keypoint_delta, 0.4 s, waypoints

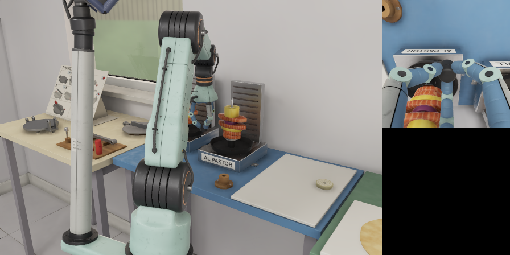R 39 413 1244, -1 100 1, -38 -1 93, 17, tips 0 -14 145, 15 8 146, -15 10 146. Base. Camera 580, -1 32 95, 100 2 0

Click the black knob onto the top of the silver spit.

R559406534510500477491500523t500536472i456475453m543474454 B500500500
